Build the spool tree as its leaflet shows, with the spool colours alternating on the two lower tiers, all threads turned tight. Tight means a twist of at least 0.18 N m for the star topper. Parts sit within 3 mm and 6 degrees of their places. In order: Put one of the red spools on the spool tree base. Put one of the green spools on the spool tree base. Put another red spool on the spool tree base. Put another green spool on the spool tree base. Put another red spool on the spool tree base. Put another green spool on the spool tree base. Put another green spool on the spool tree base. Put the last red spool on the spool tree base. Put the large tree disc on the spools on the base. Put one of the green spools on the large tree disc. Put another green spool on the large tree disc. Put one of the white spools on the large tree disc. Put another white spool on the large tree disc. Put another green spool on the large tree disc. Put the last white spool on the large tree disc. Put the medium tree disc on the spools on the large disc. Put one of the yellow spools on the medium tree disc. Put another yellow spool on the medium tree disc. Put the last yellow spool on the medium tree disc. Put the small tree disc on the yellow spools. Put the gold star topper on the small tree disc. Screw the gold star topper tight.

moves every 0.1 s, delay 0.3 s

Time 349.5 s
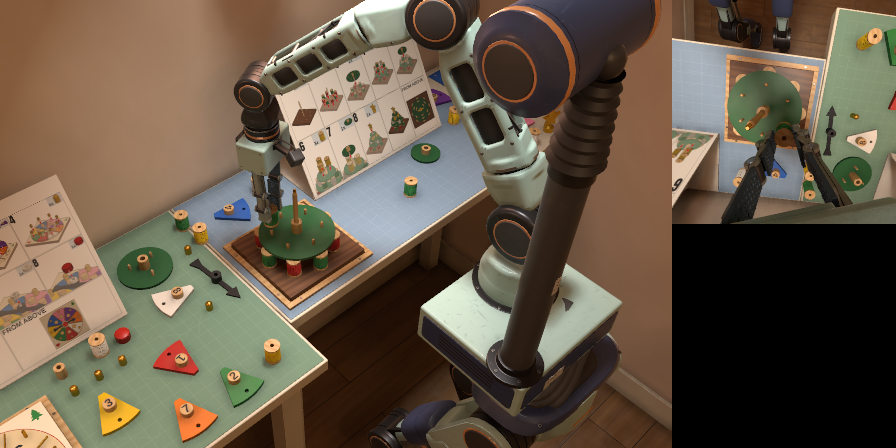C544 R468746516500600500456500410029e540629495

R500509500
R500507500
R500504500
hold
hold
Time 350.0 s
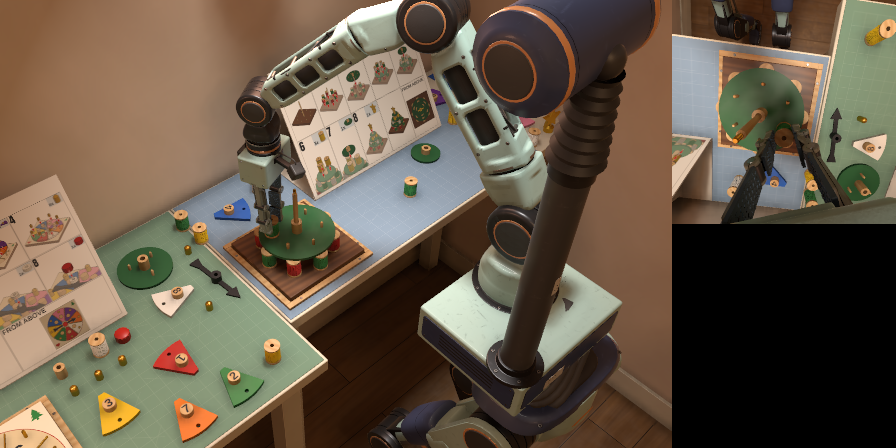C544 R468752516500600500456500410029e537631496

R500501500499500500517
hold
hold
R500499500
R500492500
R500485501
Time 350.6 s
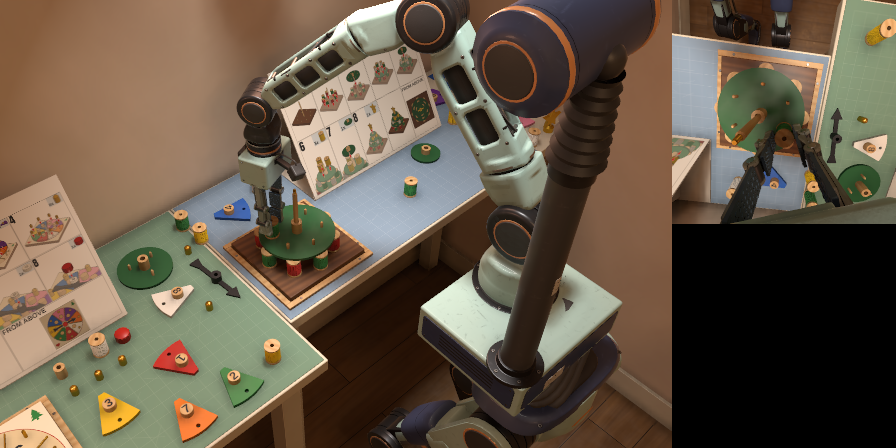C544 R468753516500600499456499410036e537632497

R502482506
R506483514500501499500
R515487528500503500500
R523492541500504500500
R531496547500506500500
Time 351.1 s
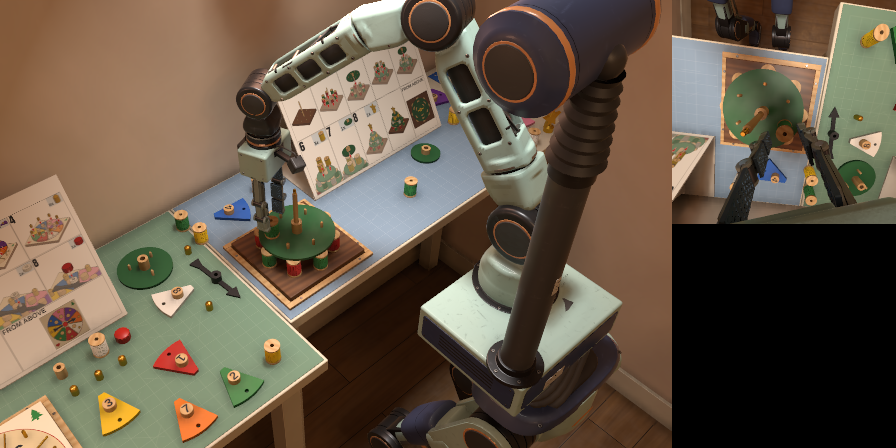C544 R468748517500600500456499410046e539630496

R535500546500508500500
R540502542500509500500
R542504539500509500500
R545505535500509499500
R548506532500510499500
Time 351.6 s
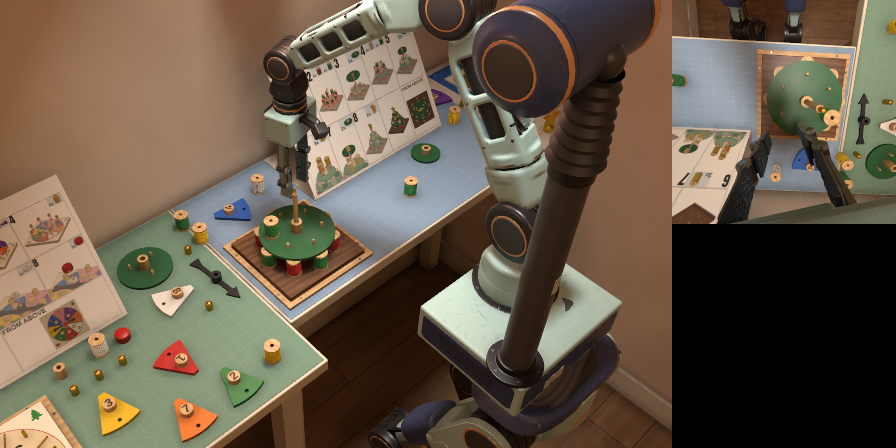C544 R482744538500600500448500415046e547628500

R550507528501510500500
R552507524501510500500
R554508519500509499500
R555510516500508499500
R555511511500507500500
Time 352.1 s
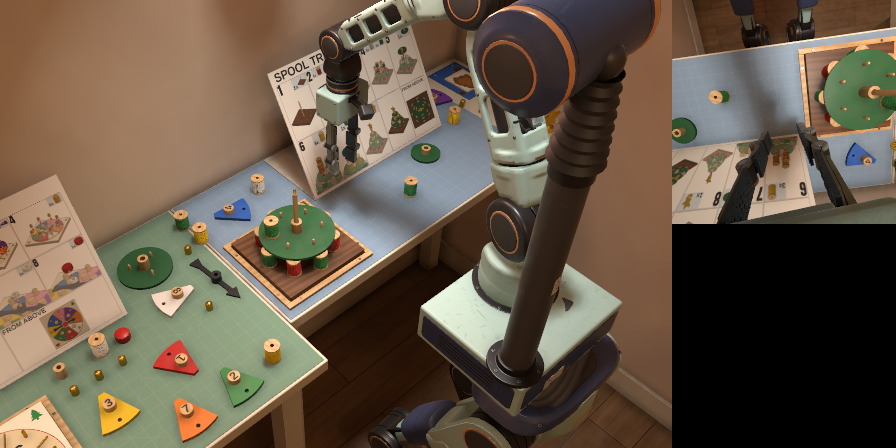C544 R507747557500600500433499425046e556627505

R552512506500505500500e521497502
R540513502500503499500e516499503
R526512500
R512509499
R504506500
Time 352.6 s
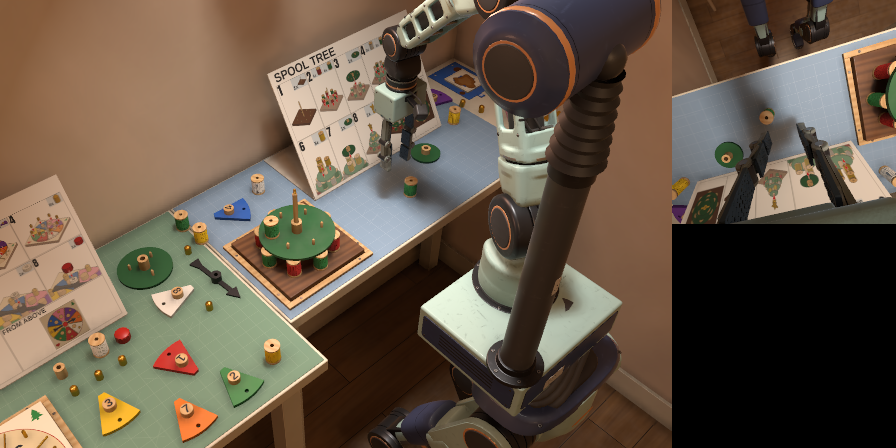C544 R536752565499600500424499436046e567625506

hold
R499501500
hold
hold
R500508500500501500500
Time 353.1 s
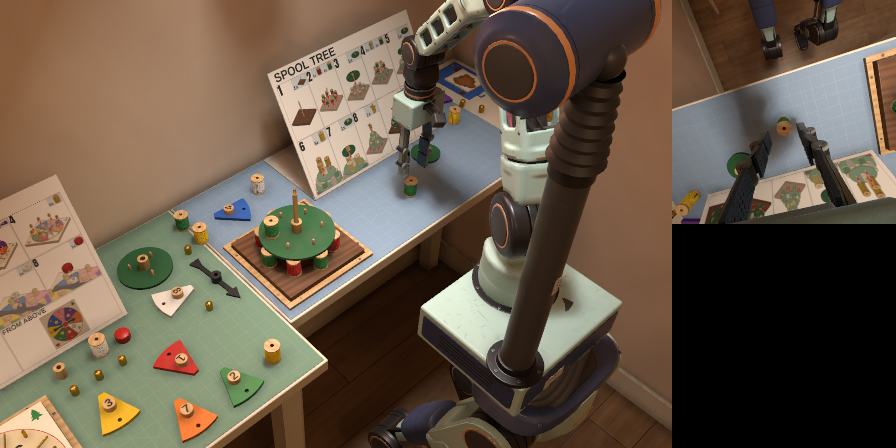C544 R544757565500600499423500436046e570626508

R500516501
R500522501
R500524500
R500520499
R500512500
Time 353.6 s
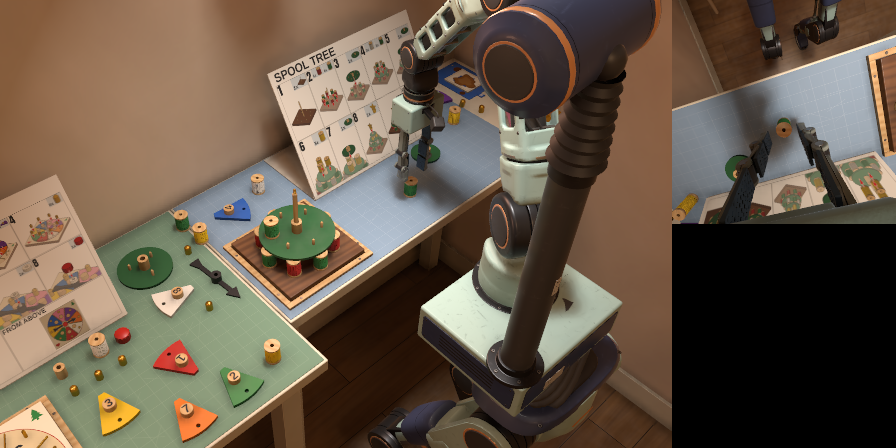C544 R544760565500600499422500437046e569628510

R500505500
hold
hold
hold
R500500499501500501478
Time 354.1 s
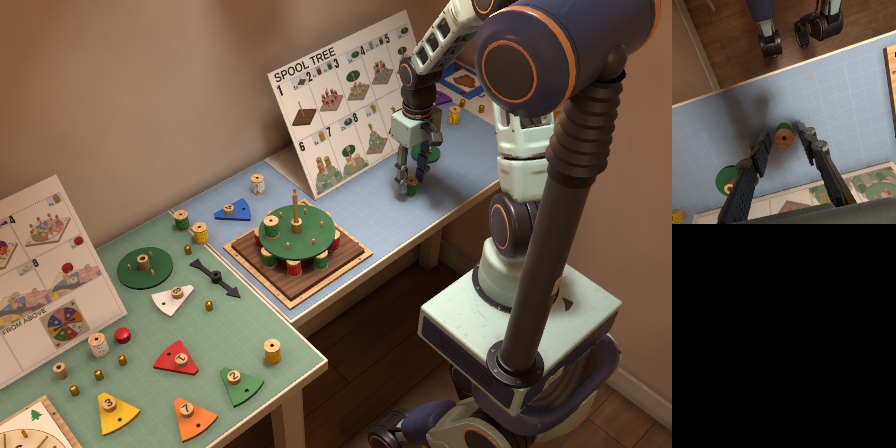C544 R544769565500600499422500437046e567631515

hold
hold
R499499500
R500492500
R498484499
R491475495500500500493
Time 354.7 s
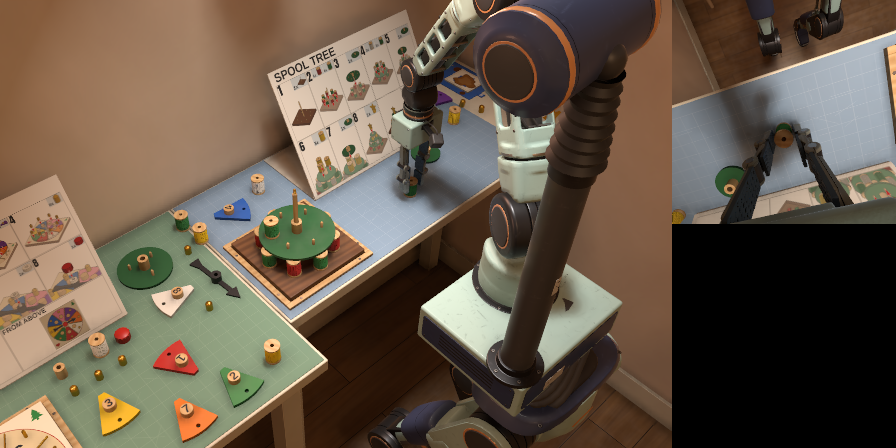C544 R544769565500600500422500437029e567631515

R482470490500501500504
R469468483500502499500
R459469478499503499500
R453471475499503500500
R451472473500504500500
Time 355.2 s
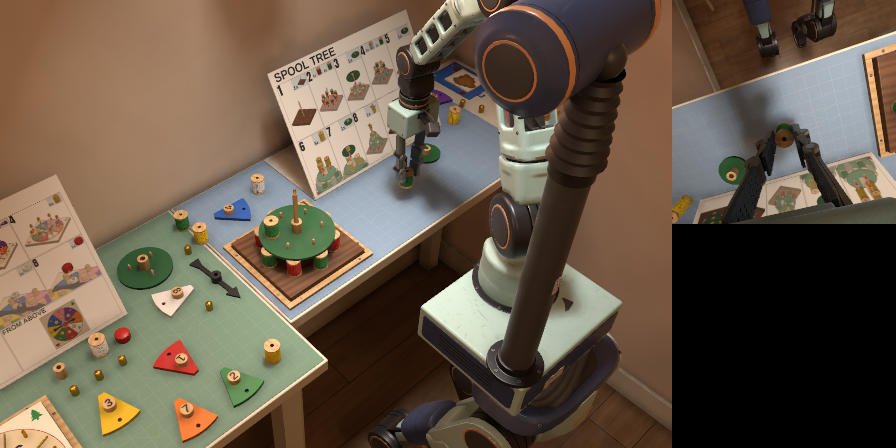C544 R540759563499600501422500437029e568626507

R452475473500504500500
R451476474499504500500
R450478473499504501500
R450480473500503501500
R454484474500502500500
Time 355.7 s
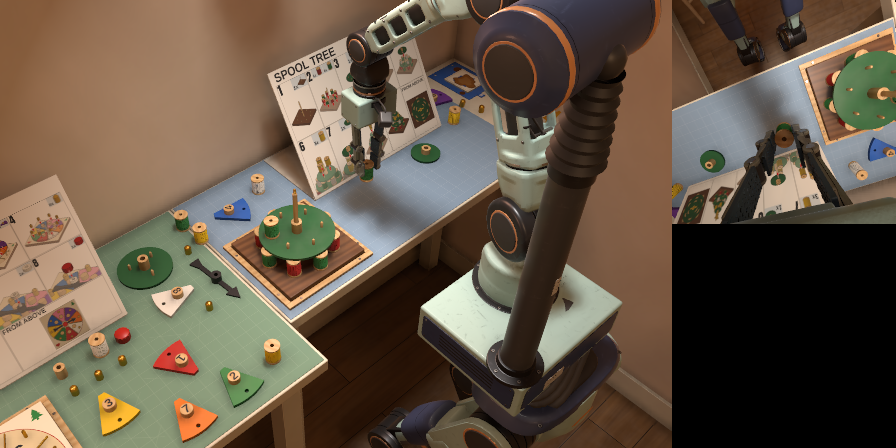C544 R515743549500600501418501443029e561621495

R458488477499502500500
R470497484
R482503491
R493506496500500501500
R499505499
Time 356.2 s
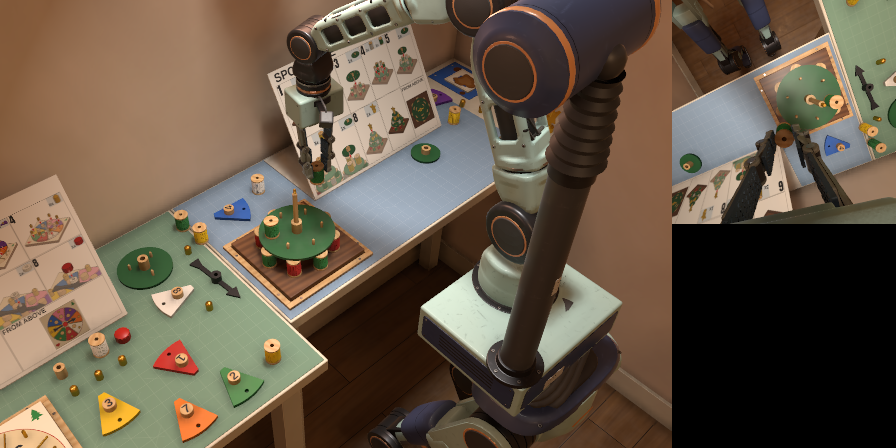C544 R489733534501600500415501447029e553622491

R501503500
R500501501
R500501501
hold
hold
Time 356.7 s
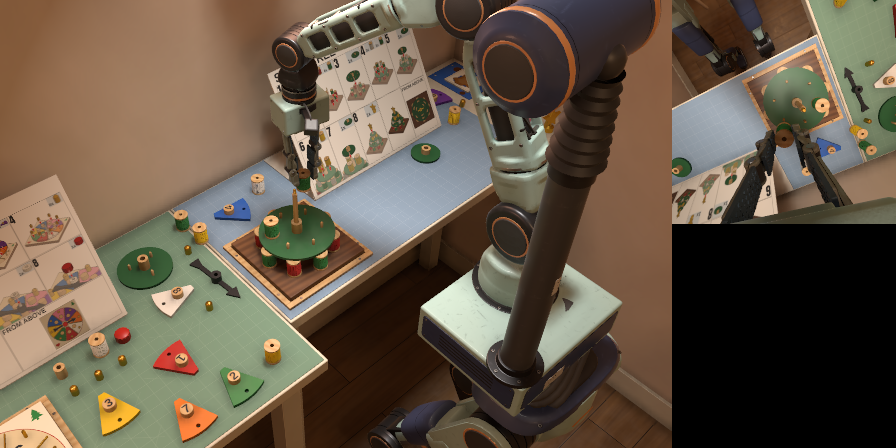C544 R484735532500600500415500448029e551623492

R500500500
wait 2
R500506500
R500514499
R501523499
R501528499
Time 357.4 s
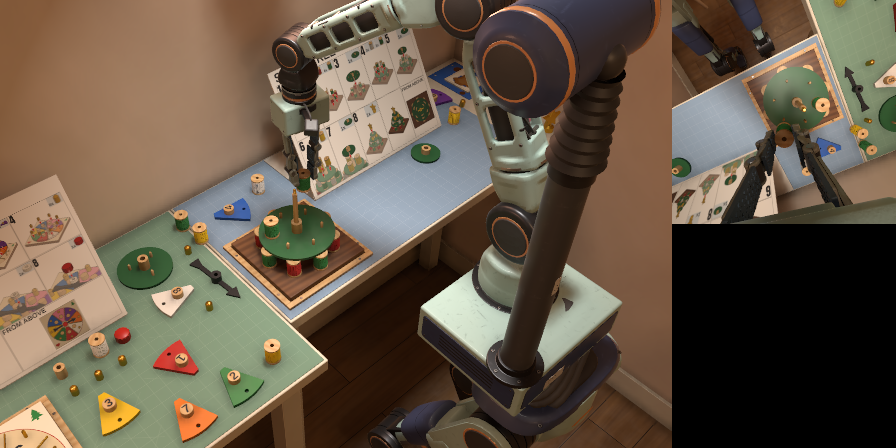C544 R484735532500600500415500448029e551623492

R501526499
R500518499
R500513499
R500511500
R500509500
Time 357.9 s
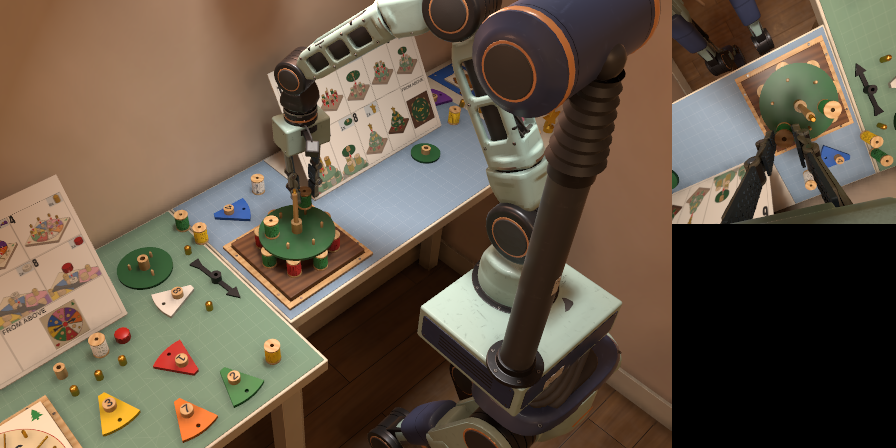C544 R485748531500600500415500448029e547626496

R500506500
R500504500
hold
hold
R500500500500500500517
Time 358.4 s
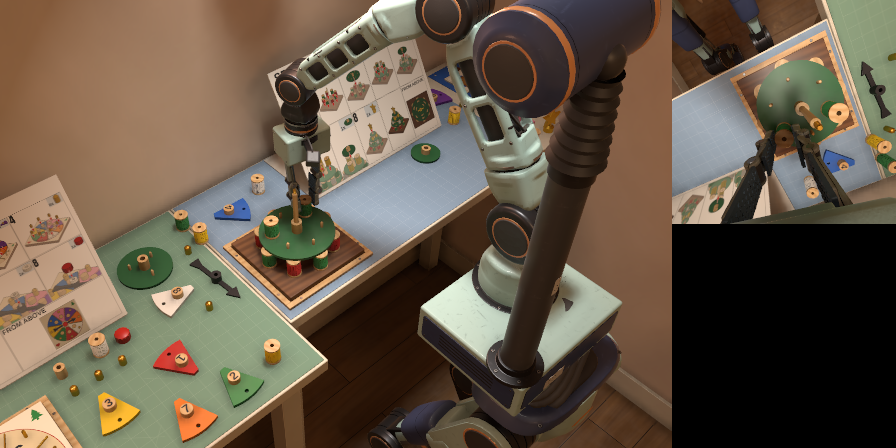C544 R485753531500600500415500448029e544628497

hold
hold
R500498500
R500492500
R501484501
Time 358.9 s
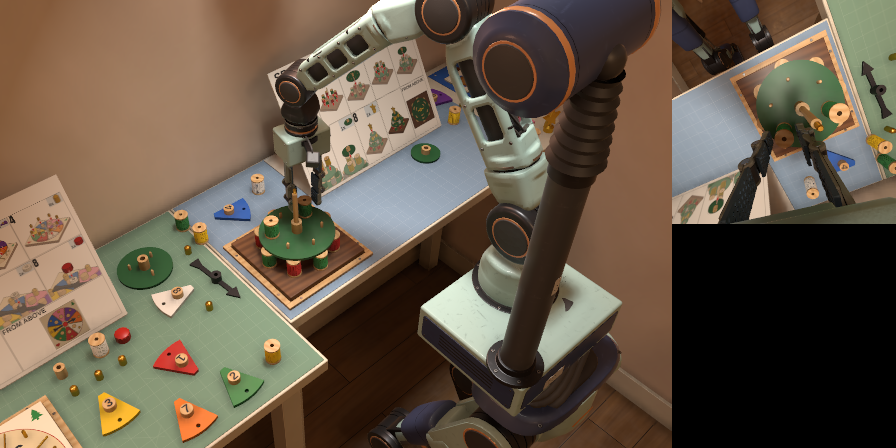C544 R485753531500600500415500448046e544628497

R507480506
R514480512500501500500
R528482523500503500500
R540484532500504500500e524492502
R548487536500505500500
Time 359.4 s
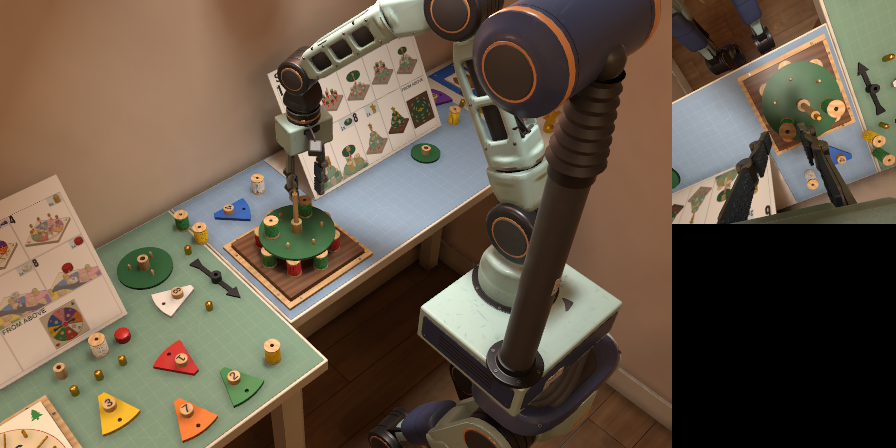C544 R487746533500600500415500448046e547626496

R550490537500506500500
R551493536500507499500
R552495535500508499500
R552496535500508500500
R553498535500509500500
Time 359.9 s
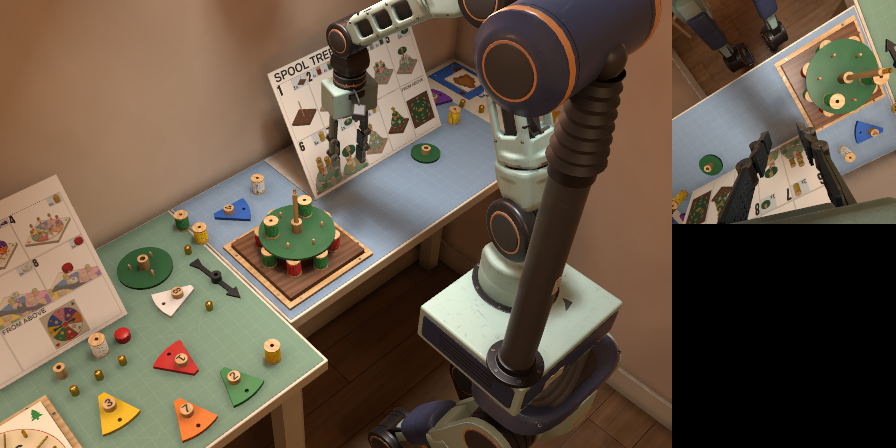C544 R510738551499600500410499456046e559622496

R553500534500509499500
R553501532500509499500
R554502532500510499500
R555504531500510500500
R554505530501510500500
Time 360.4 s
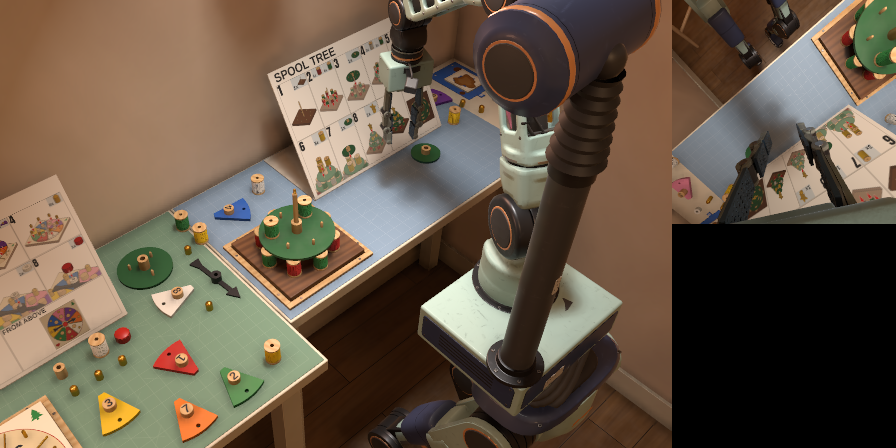C544 R539737570499600500404499471046e567622500

R555506530501510499500
R555508530501509499500
R555509528500509500500
R555510527500509500500e522516523
R557512527501508499500
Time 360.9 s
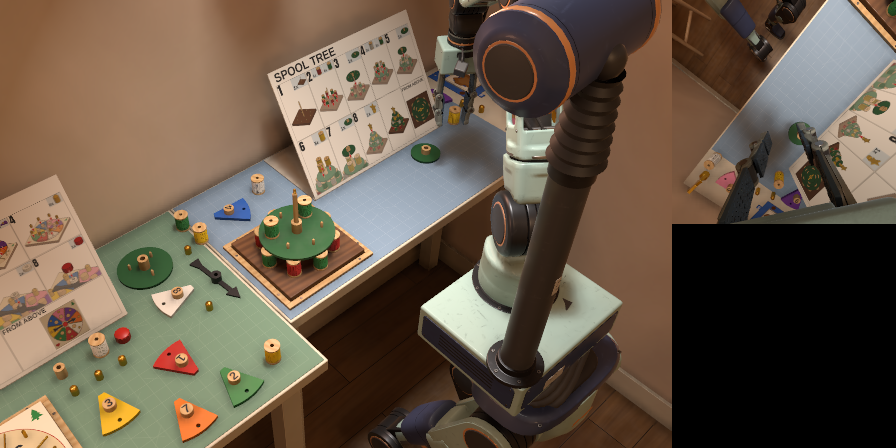C544 R569740587500600500401500489046e575627510

R556514525501507499500
R555515524501507499500
R556517524501506500500
R553519522501504500500
R543519516501503500500
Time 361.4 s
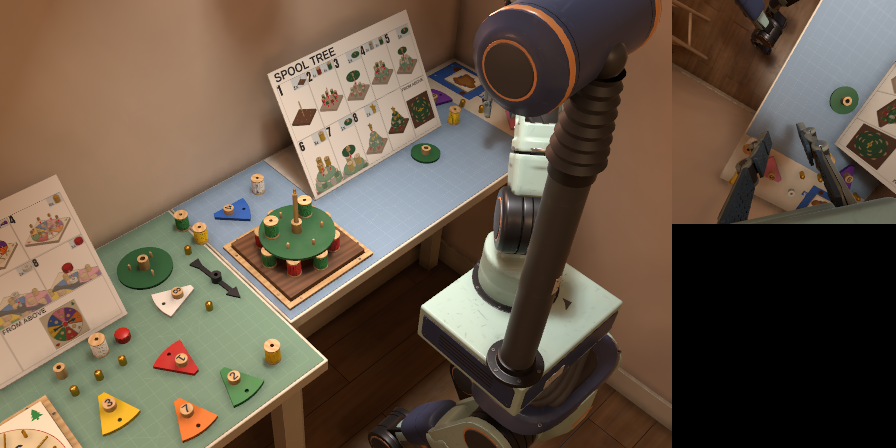C544 R600746602500600499400500505046e586636523

R528517510
R514511506
R504507503501500499500
R500503500
hold
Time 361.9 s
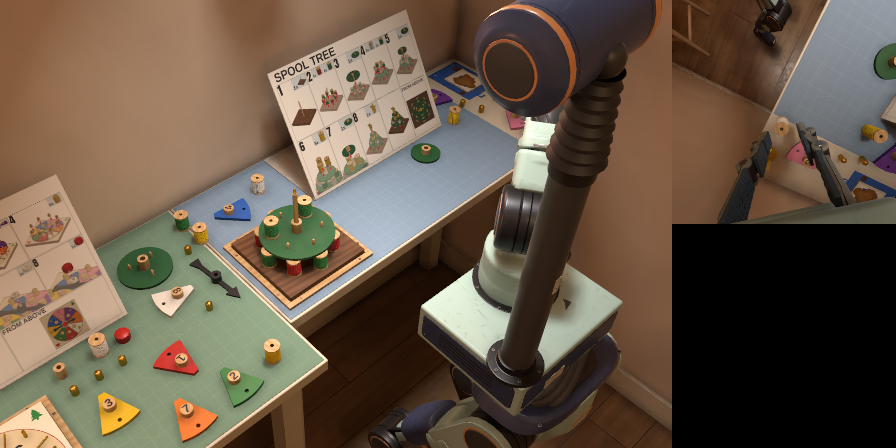C544 R622755611499600499401499511046e598651534

R500500500
hold
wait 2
R500508500
R500516501
R500523501
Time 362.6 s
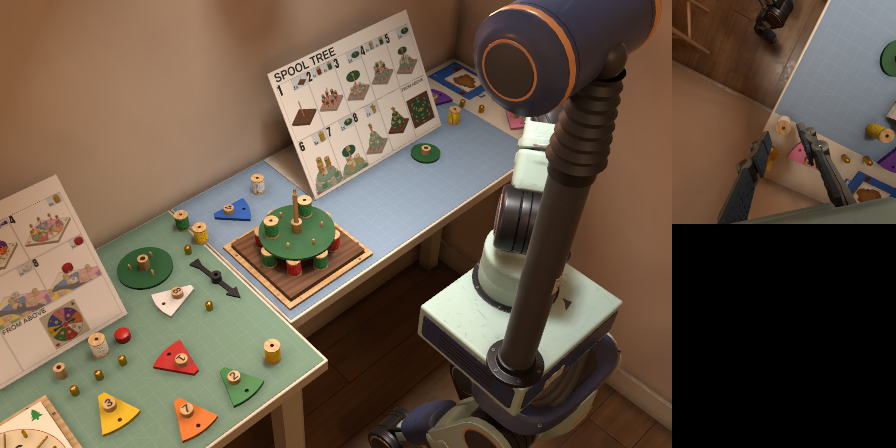C544 R623757611500600500401500511046e598652534

R501525500
R500521499
R500514500
R500506500
hold
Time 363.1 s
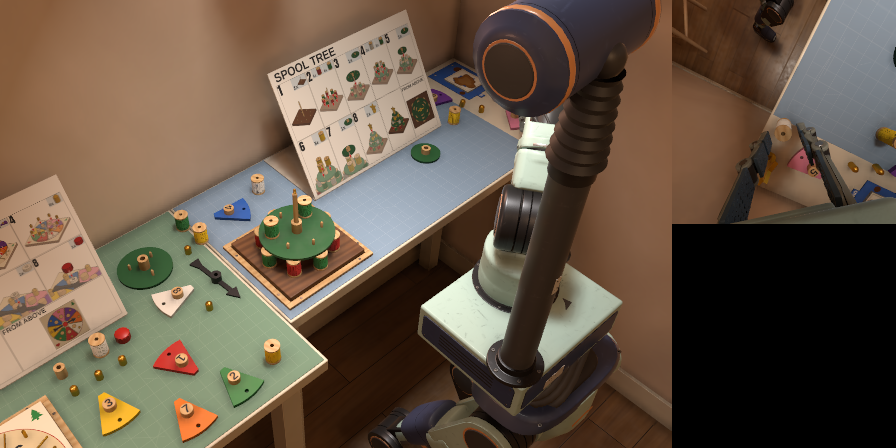C544 R623766611500600500401500511046e599656537

hold
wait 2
R500500500500500500478
hold
hold
R500499501
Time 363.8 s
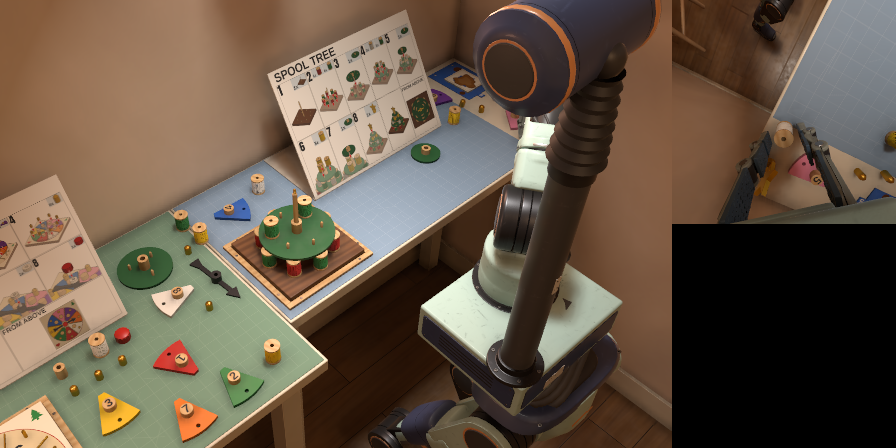C544 R623769611500600500401500511046e599657538

R500493501
R499485499
R492478495500500500493
R482476490499500500504
R467474483499501499500
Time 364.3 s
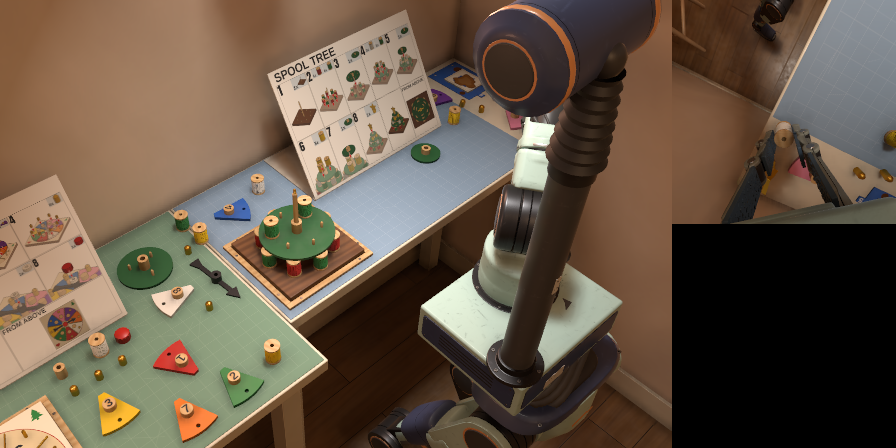C544 R623768611500600500401500511029e599657538

R455473477
R449474473500501500500
R447476471499502501500
R447479471
R446480471499502500500
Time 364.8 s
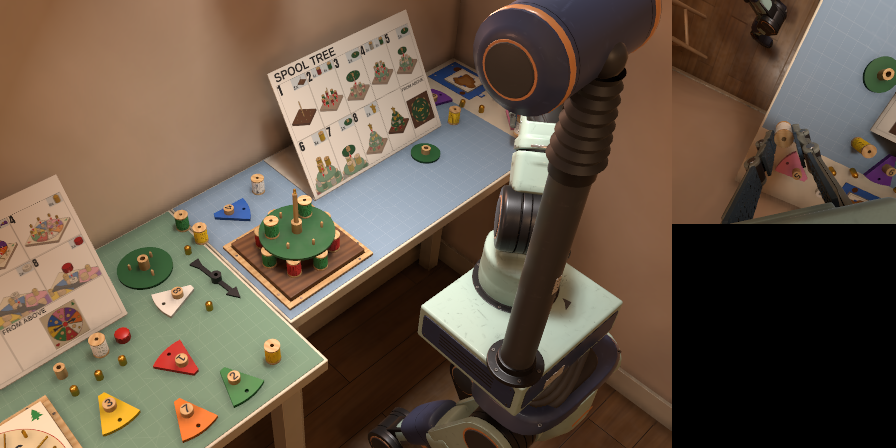C544 R609755604501600501401501512029e591643529

R445481470499502500500
R444482470499502500500
R444484471499503500500
R444486471499503500500
R445487470499502501500
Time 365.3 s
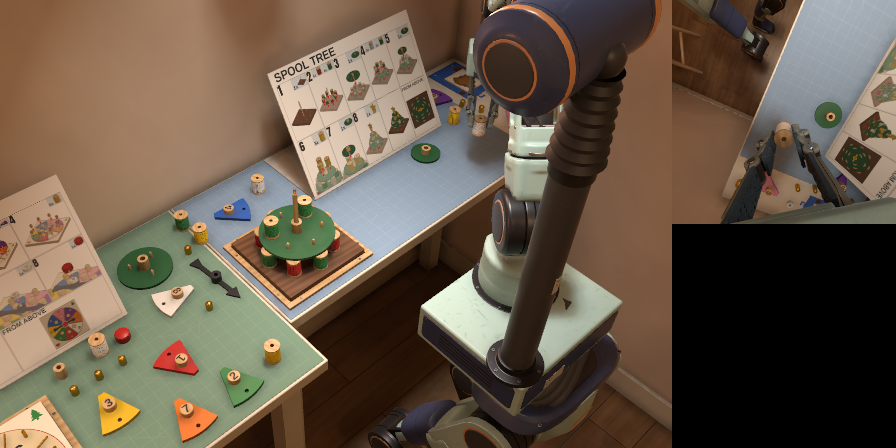C544 R580743588501600501401500515029e577628513

R445488470499502501500
R444489470499503500500
R443490470499503500500
R444491470
R444491470500502501500e492498489
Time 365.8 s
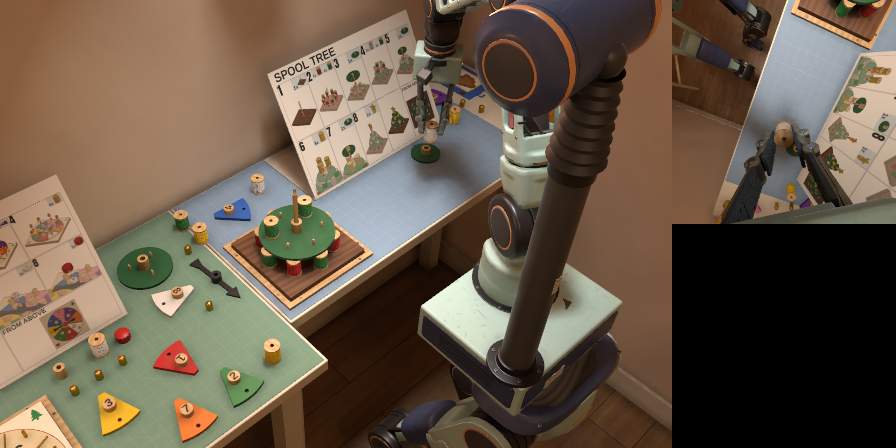C544 R550736572500600500402500520029e568621498

R444493470500503500500
R444494471
R442496470500502501500
R444498470500502501500
R444500470
